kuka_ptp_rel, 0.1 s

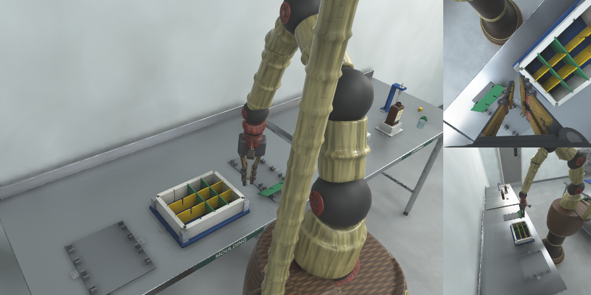R joints 8 21 31 107 -3 22 26, 494 -69 139, -2 -2 -100, 52 85 -3, 12. Torso joints 424. Base. Camera -391 543 1052, 70 -39 -59, -44 -89 6

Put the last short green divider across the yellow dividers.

PTP_REL {A1 2.22, A2 -0.34, A3 0.21, A4 0.27, A5 0.70, A6 -0.46, A7 1.34}
